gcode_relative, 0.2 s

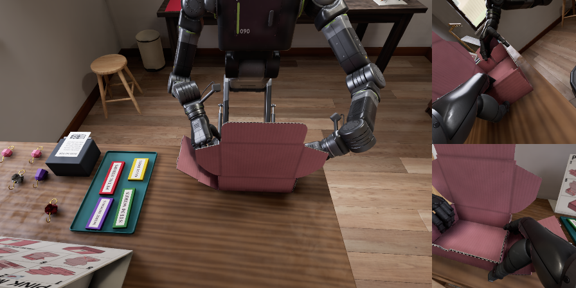R 483 -113 838, 14 56 -82, 99 -7 13, 96, tips 15 -11 123, 23 102 125, 2 107 125, -13 107 121, -27 101 104. L 514 114 802, 2 -21 -98, 1 98 -21, 3, tips 16 -42 120, 22 -60 125, 4 -61 124, -12 -62 121, -28 -64 109. Base. Camera 1008 -70 1454, -67 -8 -74, -7 100 -4

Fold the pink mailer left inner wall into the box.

T2 G91 G1 X-0.5 Y0.5 Z-1.2 A0.0 B0.0 C0.0 S0.0
